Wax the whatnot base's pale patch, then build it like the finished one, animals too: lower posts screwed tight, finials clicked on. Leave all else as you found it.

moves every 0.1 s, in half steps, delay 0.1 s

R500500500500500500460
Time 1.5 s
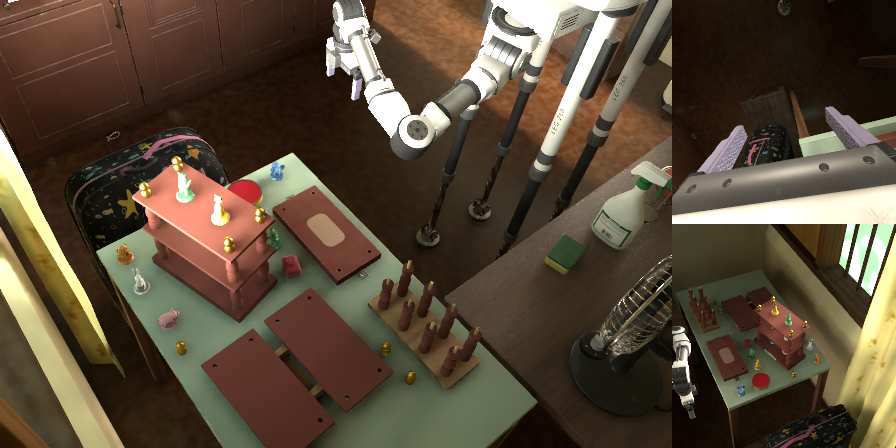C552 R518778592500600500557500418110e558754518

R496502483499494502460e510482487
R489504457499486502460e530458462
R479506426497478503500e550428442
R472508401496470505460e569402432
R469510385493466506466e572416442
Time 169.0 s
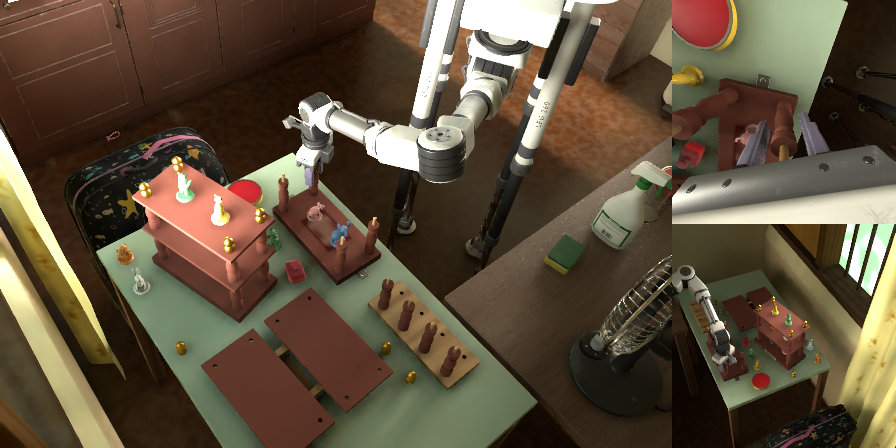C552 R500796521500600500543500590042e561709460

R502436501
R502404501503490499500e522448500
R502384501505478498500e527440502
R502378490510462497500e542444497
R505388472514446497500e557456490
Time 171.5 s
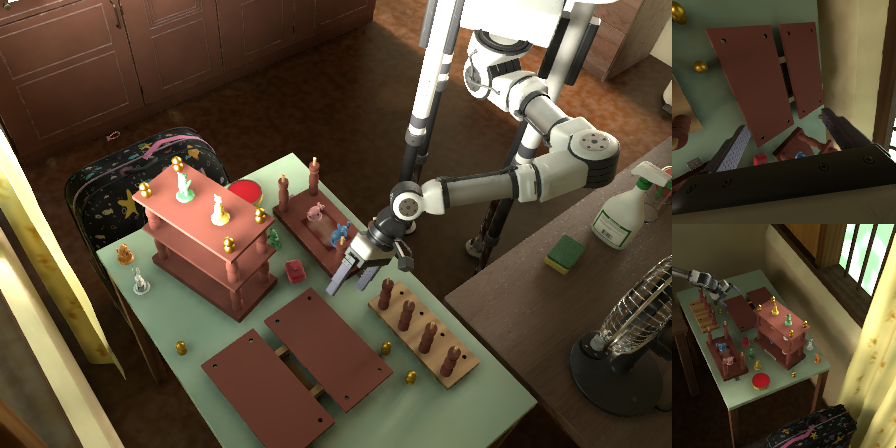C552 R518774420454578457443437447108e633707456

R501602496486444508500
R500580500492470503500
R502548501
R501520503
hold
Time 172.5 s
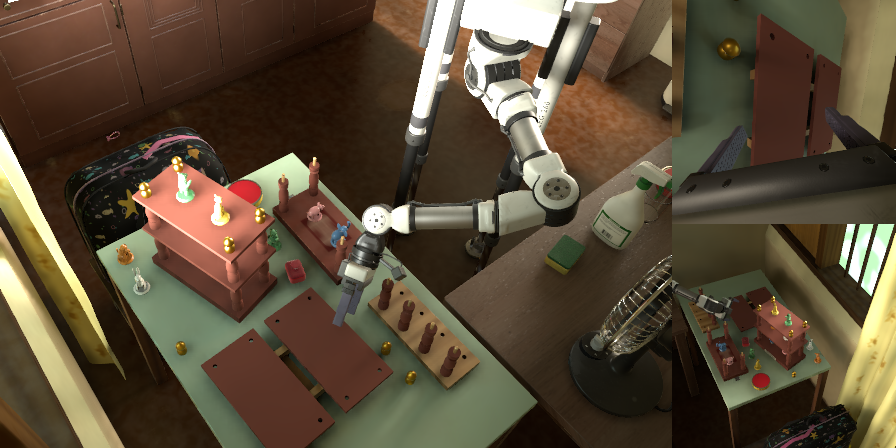C552 R518798418471571436471429436110e623731452

R488528480
R489526479
R491522479
R492516482
R495508490500500500460
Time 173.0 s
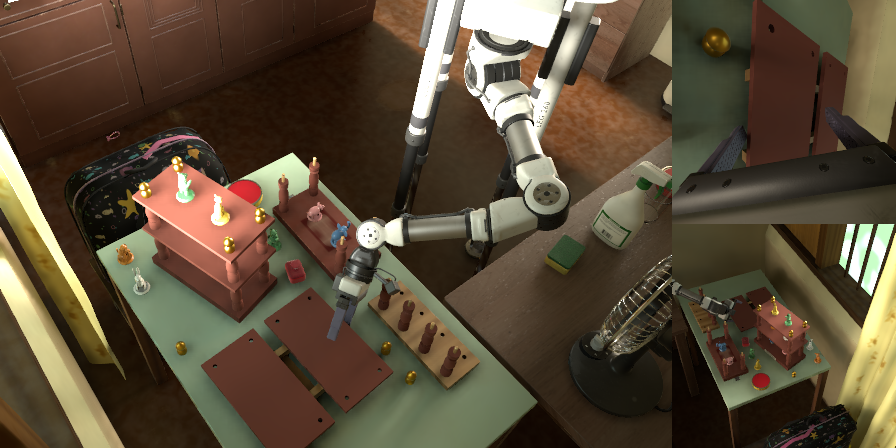C552 R515804413471571436470429436110e619734452

R497500497496500499460
R499492502494500498460
R499486504493502497500
R499482504491504496500
R497480503489504496460
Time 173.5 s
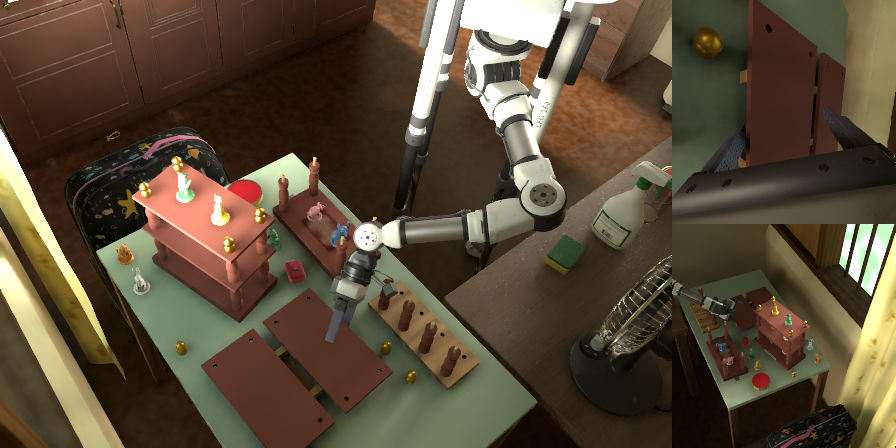C552 R515804412471569433469427439097e618734452

R497480503490504494460
R498482506490504494460
R499480504489504496460
R499480504489502496460
R499480504489504496460
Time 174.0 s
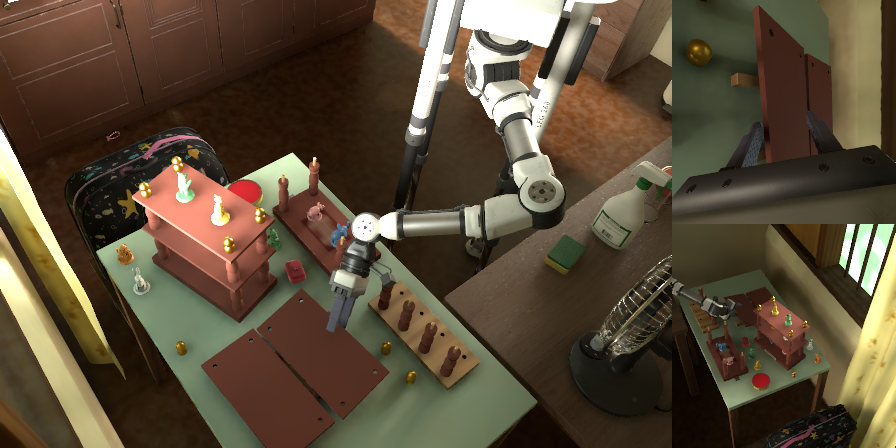C552 R514799413472563428463423447053e616731451

R499482504489504496462
R499482504490504494500
R498482506490504494500e486482497
R498484506490502494500
R499486504493502497500
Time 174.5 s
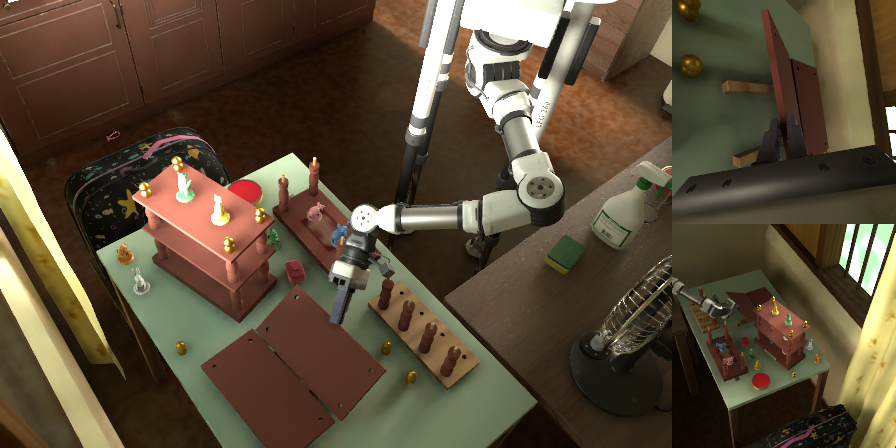C552 R514794414472556422458420457010e615728451

R499490502494502498500
R499496502497502497500
R499498502
hold
hold
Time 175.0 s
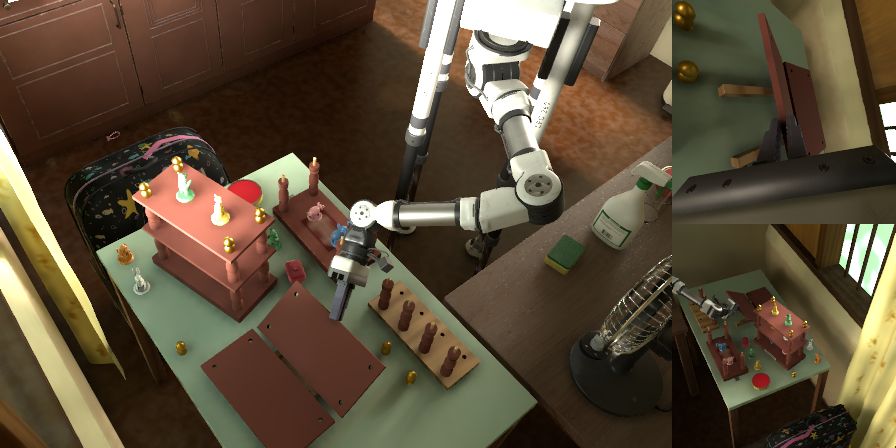C552 R513792415472553420456419461009e613726450

R500486500
R500470500
R500448500
R500432500
R500410500e507446503
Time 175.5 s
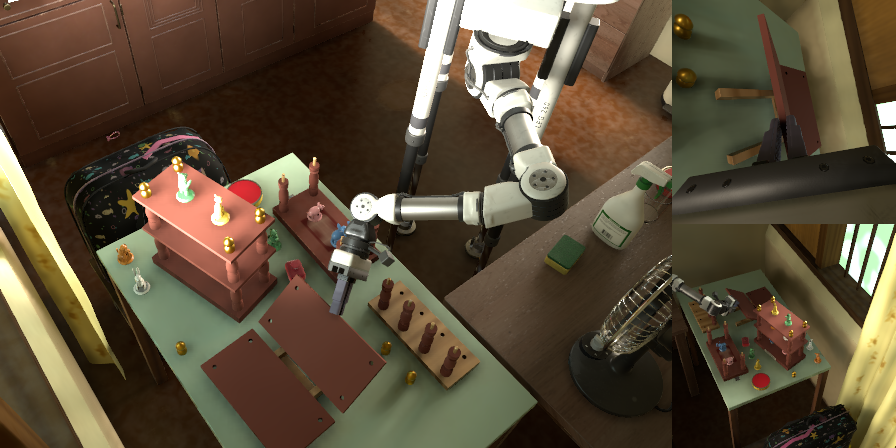C552 R513782415472554421455420461009e615721450

R501398503e513436505
R508392501497498501500e516436508
R522396500497496501500e527440513
R549412500497492501500e547446518
R575430501499488502500e562454524
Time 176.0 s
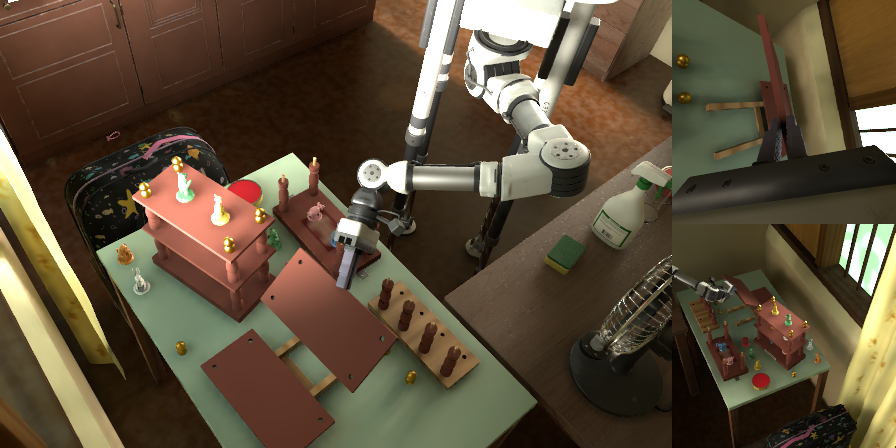C552 R517758415474554420456419460009e619707452

R594450502499484502500e573466528
R604468502498480499500e572476530
R609478501498480499500e574480535
R606482502499482502500e577484540
R587484502497484501500e562488535
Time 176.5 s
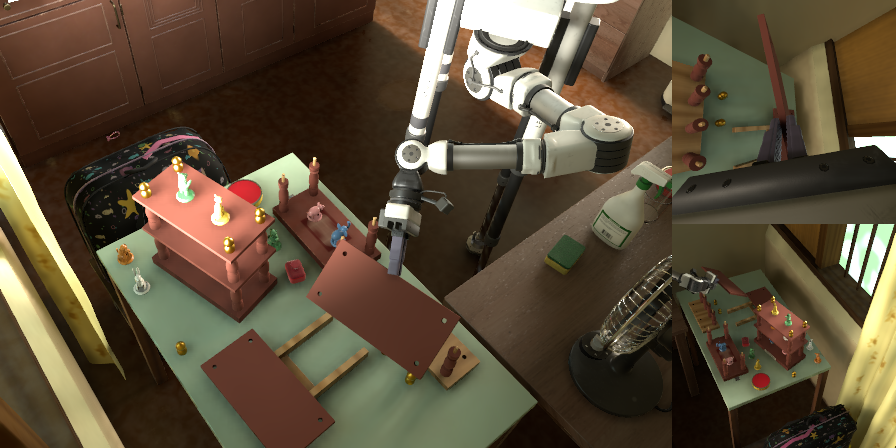C552 R543747416487554417463419454009e637698460

R559488502498488499500e540490524
R528494500
hold
R500500500
hold
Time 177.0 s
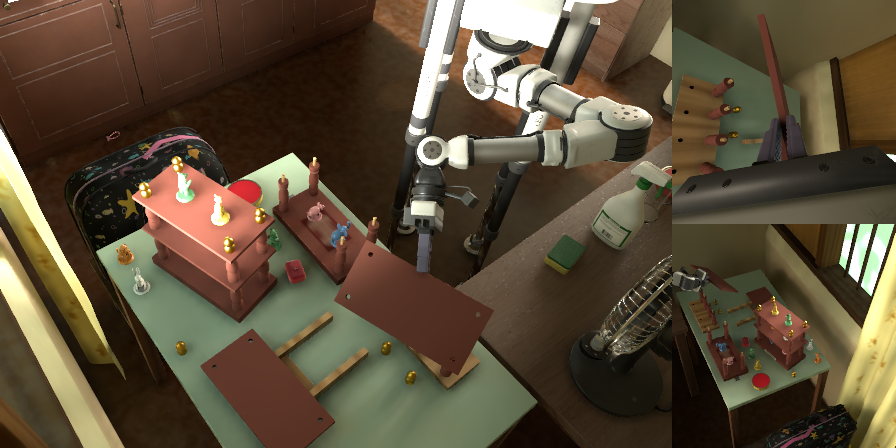C552 R554745416492554416466419452009e647696466

hold
B498498501
B495494502
R499496502497500501500 B491490504
B488485505
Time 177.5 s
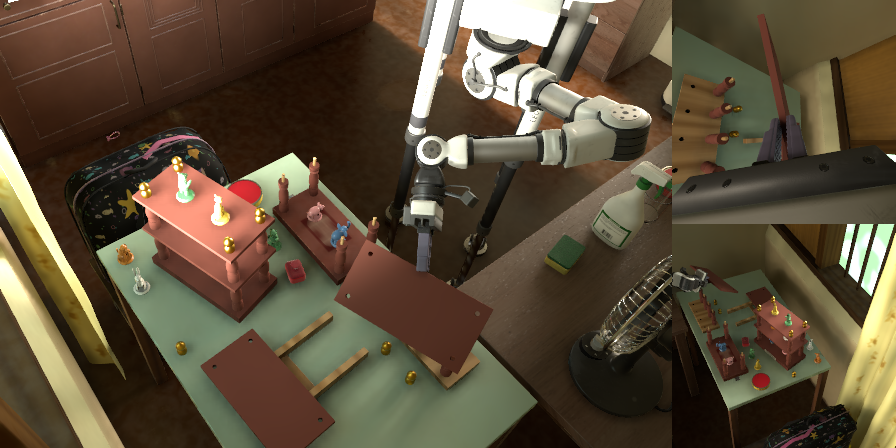C552 R553746417493554416467419452009e647696467

R499498502 B485481506
B481478508
B478474509
B475470510
B473467511
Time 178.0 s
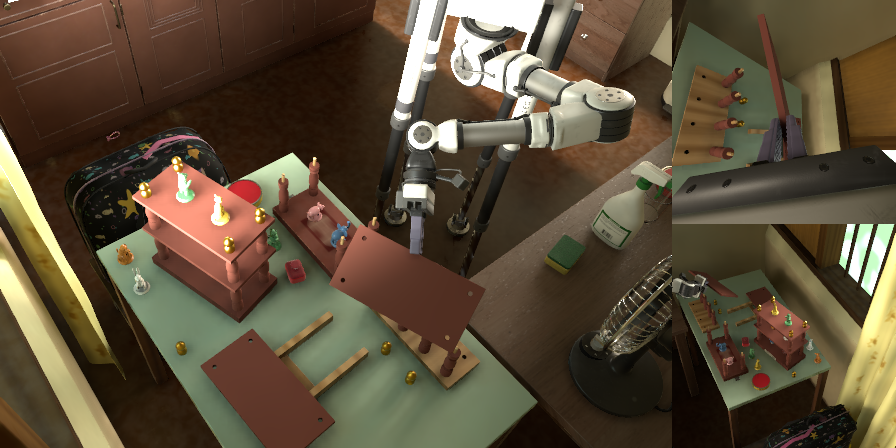C552 R551745428495553415468419451009e643696479

B471465513
B469462514
B467460514
B465458514
B464456515
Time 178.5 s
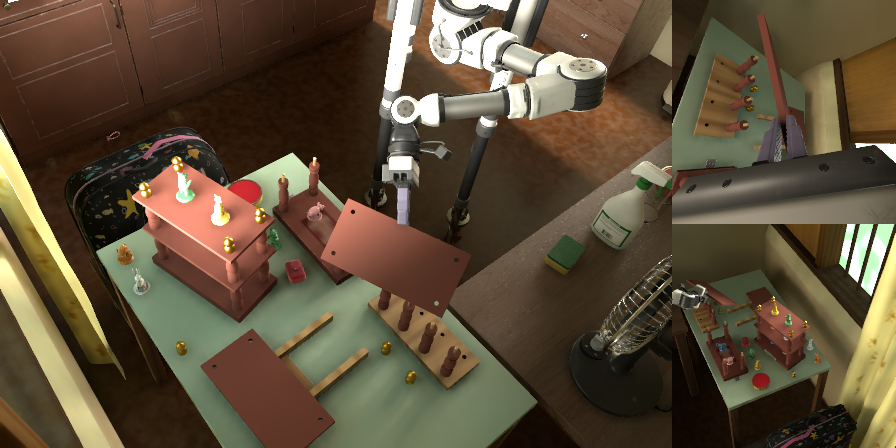C552 R545746447499553415471419450009e636696502

B463455516
B463455516
B463455516
B463455516
B463455515
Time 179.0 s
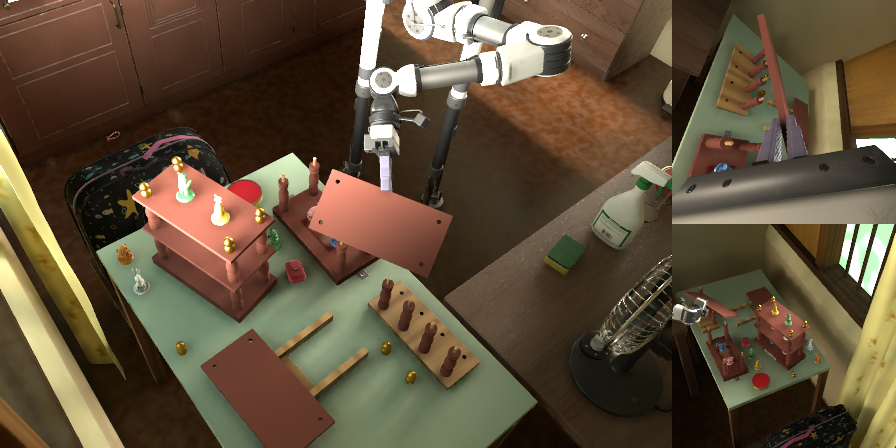C552 R538745469504553415474419448009e625696529

B464456515
B466458515
B467460514
B469462513
B471465512
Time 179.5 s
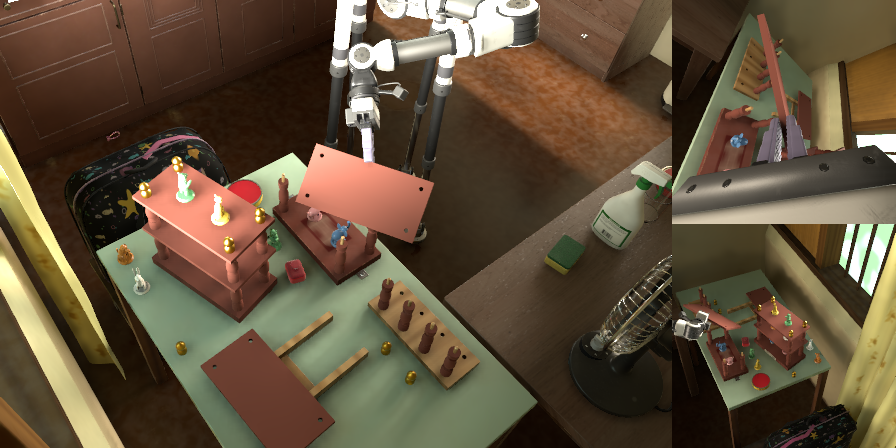C552 R528745492509553416477419446009e610696559

B473468512
B475471510
B478474509
B482478508
B485482507
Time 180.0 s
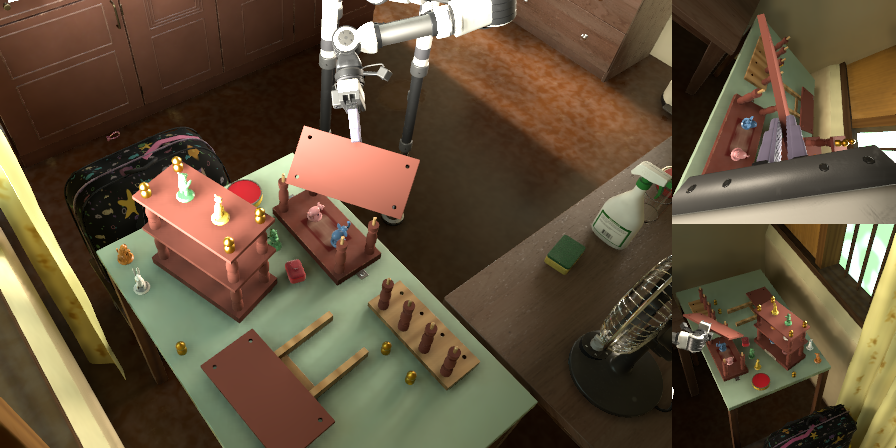C552 R522745505512553416479419446009e602696575

B488486505
B492490503
B496494502
hold
hold
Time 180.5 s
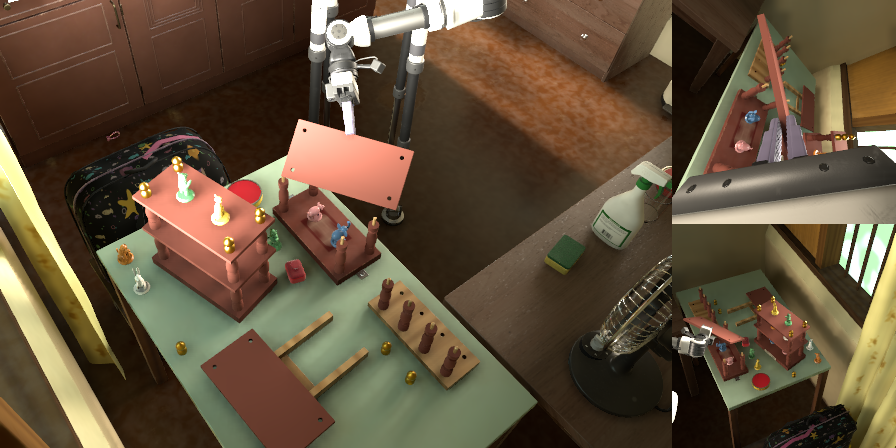C552 R520745509513553416479419445009e599696580

hold
hold
hold
R500522494490506503500
R501544485483516506500
R500560478474524511500
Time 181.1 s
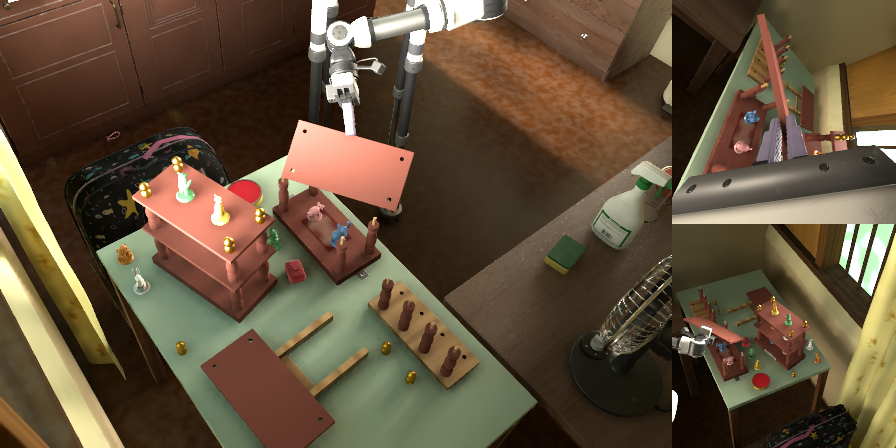C552 R520749508510550414479416450009e601701581

R498562478468530517500
R494556483466534521500
R492544486465536523500
R493534491466536526500
R494530493468536526500
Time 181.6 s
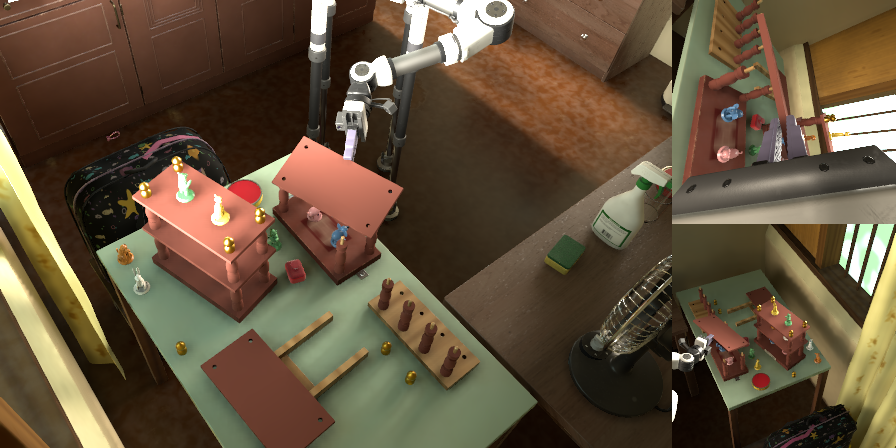C552 R519762503480525405483404478009e612722591

R496532494473532526500e513632578
R497536497479526522500e495632573
R498532499487514512500e489598551
R500522500496504505500e490552526
R500510500e495518509
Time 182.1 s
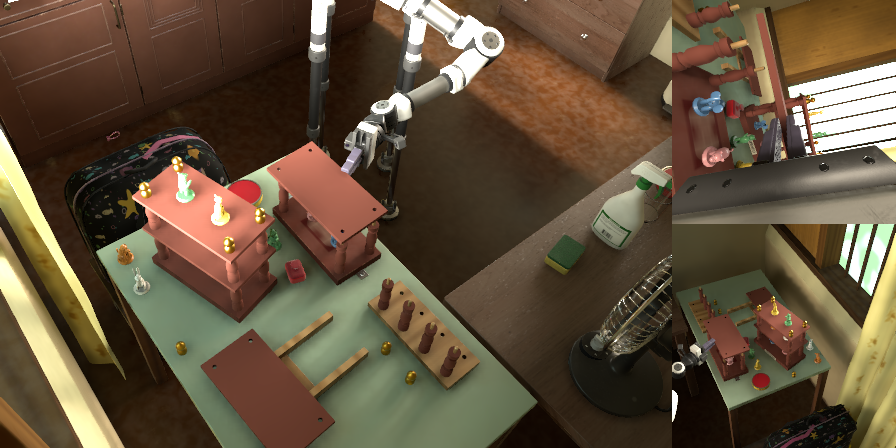C552 R517771502453499412500400501009e614755610

hold
R500498500497500501500
hold
hold
hold
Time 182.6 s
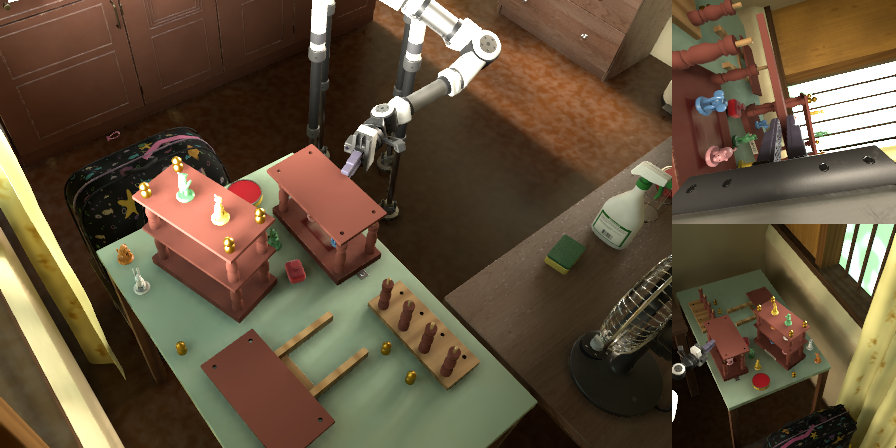C552 R517772502453499411500400501009e614756610

hold
hold
R502498501
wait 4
R504502501497502503500
R506506502
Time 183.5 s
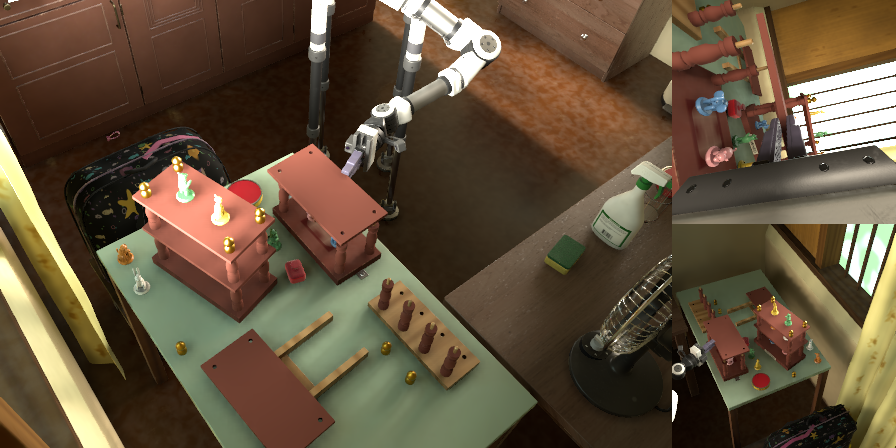C552 R517772502453498412501400501009e614757612

R507508503497502503500
R507506503497504503500
R507506503
R506508502
R502508501497500501500
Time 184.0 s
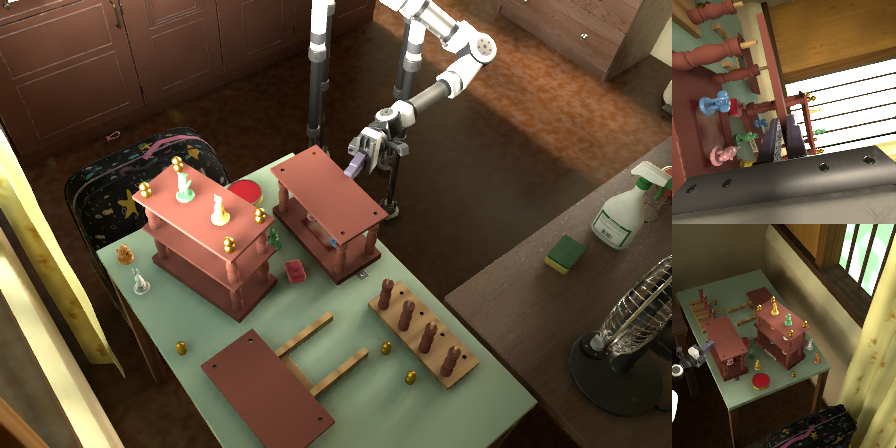C552 R519774503451496413502400503009e613763617

R500508500
R500510500
R500510500499500502500
R500510500
R500510500
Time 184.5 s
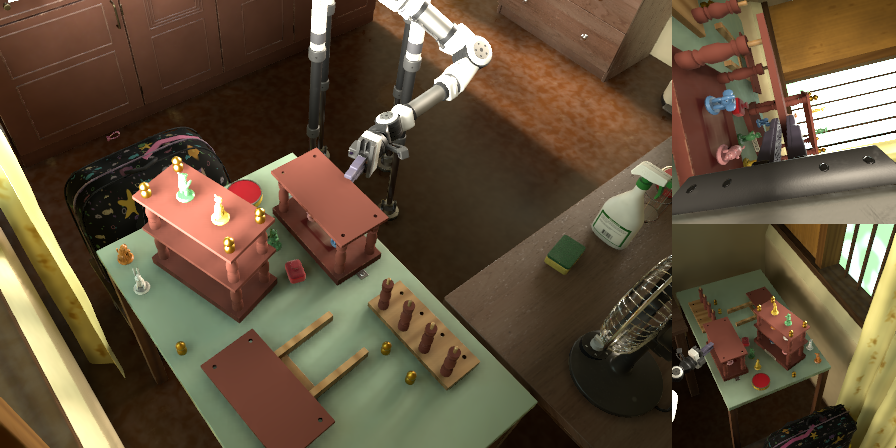C552 R519777503451495413503400504009e611767618

R500510500
R500510500
R500510500
R500510500
R500510500
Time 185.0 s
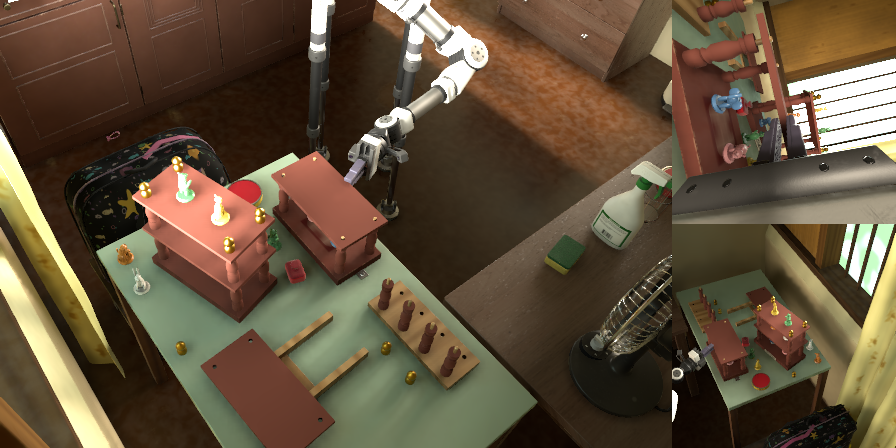C552 R519780503451495413503400504009e609770620

R500510500
R500510500
R500506500
hold
hold
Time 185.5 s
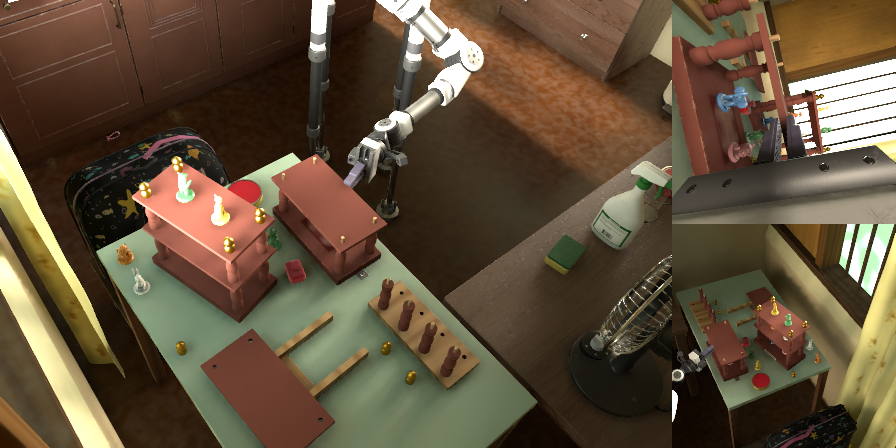C552 R519782503451495413503400504009e607774622

R500500500
R499498502500500500521
hold
R500498500500500500500
R500498500
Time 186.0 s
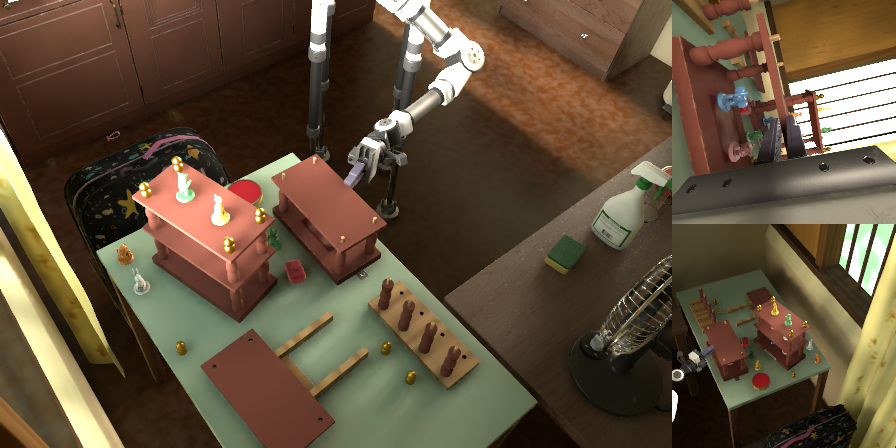C552 R519782503451495413503400504009e608773622

hold
hold
hold
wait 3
R500502500
hold
